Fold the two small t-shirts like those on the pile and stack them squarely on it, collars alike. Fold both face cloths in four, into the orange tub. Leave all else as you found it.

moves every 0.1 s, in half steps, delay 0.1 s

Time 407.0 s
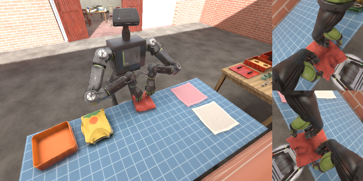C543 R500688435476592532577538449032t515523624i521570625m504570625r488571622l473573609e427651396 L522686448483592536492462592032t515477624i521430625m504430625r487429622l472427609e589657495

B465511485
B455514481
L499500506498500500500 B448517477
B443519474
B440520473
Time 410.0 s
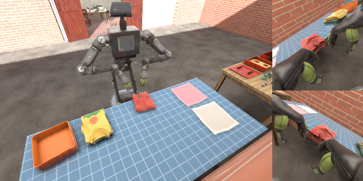C543 R483701481531595501558482421055t515512624i521581625m504582625r487583622l472584610e376660493 L511699491475595480491518598055t515488624i521418625m504418625r487418622l472416609e582663572

R499518492474508476500e482524550 L503518493464492502500
R499516494474508476500e486524549 L503516495464494502500
R501516494472508476500e491528554 L501514494464494502500e472522549
R503514493472508478500 L501514494465492500500e467524546
R501512494472506478500 L503512493465492498500
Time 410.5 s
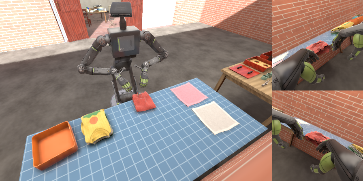C543 R484705479551583477545451425055t515512624i521581625m504582625r487583622l472584610e372667507 L512703488476583449484548586055t515488624i521418625m504418625r487418622l472416609e575669586

R501510492472506480500 L503512493465494498500
R501510494473506482500 L501510494467494497500
R503510493473506482500 L501510496469494495500
R503510495473504482500 L503510495469496495500
R503508495475504484500 L503508493471496495500
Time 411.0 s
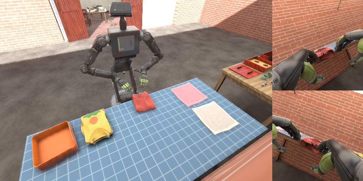C543 R484707476563564455530427438055t515512624i521581625m504582625r487583622l472584610e375674517 L513705486482564426482572567055t515488624i521418625m504418625r487418622l472416609e565675594

R501508496475504486500 L501508494471496497500
R501506496476504488500 L499506494473496496500
R503504495478502489500 L499506496477496494500
R503504495480502489500 L501504496479496493500
R502504498482504491500 L501504496481498495500
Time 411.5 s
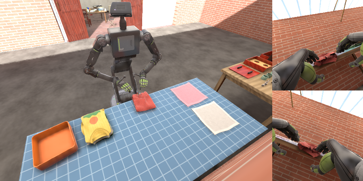C543 R485708474568544441518413455055t515512624i521581625m504582625r487583622l472584610e380677518 L513706484488545411484587546055t515488624i521418625m504418625r487418622l472416609e561679590

R500504498489502496500 L500504498488500498500
hold
hold
hold
hold
hold
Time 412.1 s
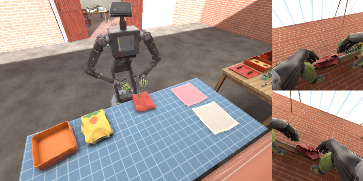C543 R485708474568538438515409461055t515512624i521581625m504582625r487583622l472584610e382678517 L513706483489538408485591539055t515488624i521418625m504418625r487418622l472416609e561679588

R502502498 L502502498
hold
R500502498
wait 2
R504502497t500495500i500506500m500505500r500505500l500505500 L502502498t500506500i500494500m500495500r500494500l500494500
R505502493t500483500i500518500m500517500r500515500l500515495 L503504493502500500500t500518500i500483500m500483500r500482500l500484496
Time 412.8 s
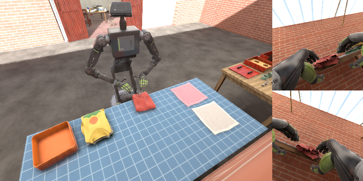C543 R486708473568538438515409461057t515511624i521583625m504583625r487584622l472586610e382678517 L514706483489538408485591539057t515489624i521417625m504417625r487417622l472414609e561679588

R505502493t500480500i500521500m500523500r500523500l500516494 L503504491t501520500i500478499m500477500r501477500l500481493
R505502493502500500500t500482498 L503502493t501517499l500488494
R505502493i500506499 L505502493t500509498r500492499l500494497
R505502493i500503499l499505497 L505502493502500500500i500498500
R505502493502500502500 L505502493
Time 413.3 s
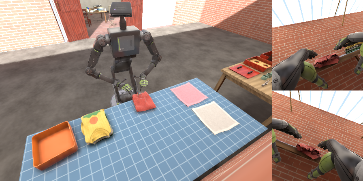C543 R487708472568539438515410460096t515489623i521604625m504606625r487606622l472601604e383679516 L515707481489539409485590541096t515512623i521394624m504394625r487393622l472395602e561679587

R505502493 L503502493
R505502493 L503502493502498502500
R505502493 L503502491
R505502493502502500500 L503502493
R505502493 L505502493
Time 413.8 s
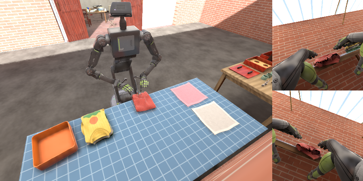C543 R488709470568540439515410458096t515488623i521606624m504606625r487606622l472601604e384679516 L516707479489540409484589542096t515512623i521396625m504394625r487393622l472395602e561680586

R505502495 L505502493502500500500
R505502491502500502500 L505502491
R507500483 L507500483502500502500
R512496472504500501500 L510498472504500501500
R512496465504500501500 L512498465504500501500
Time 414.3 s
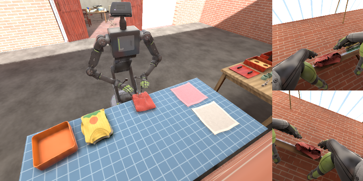C543 R490708466567542439516411456096t515488623i521606624m504606625r487606622l472601604e386679514 L517706475489543410484588544096t515512623i521396625m504394625r487393622l472395602e561680584

R512496465504500501500 L514496465504500501500
R512496465504500501500 L512498465504500501500
R512496465504500501500 L512498465504500501500
R512498464 L512500464
R514502461 L514500463
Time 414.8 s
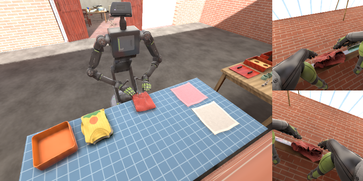C543 R494707456567545441517413453096t515488623i521606624m504606625r487606622l472601604e389679510 L521706465488545412482587547096t515512623i521396625m504394625r487393622l472395602e562680578

R515502459 L514502461
R515502457 L516502461
R513500459 L514504461
R512502464 L512504465
R509508478 L509508478
